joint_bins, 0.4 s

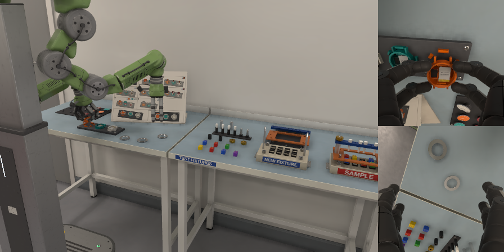R joints 30 -36 77 71 122 145 64, 372 -367 135, 0 0 -100, 89 46 0, 126, tips 18 -74 147, 18 74 147, -18 74 147, -18 -74 147. L joints -26 -17 16 111 137 124 74, 375 50 42, 16 -9 -98, -1 100 -9, 28, tips 19 23 130, 18 -21 131, -18 -22 131, -18 24 131. Torso joints 761. Base. Camera -878 -1041 612, 87 35 -36, 38 -92 1

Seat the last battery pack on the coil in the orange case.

128 128 128 128 128 128 128 255 128 128 128 128 128 128 128 128 128 128 128 128 129 119 123 141 143 103 142 27 128 128 128 128 128 128 128 128 128 128 128 128 128 128 128 128
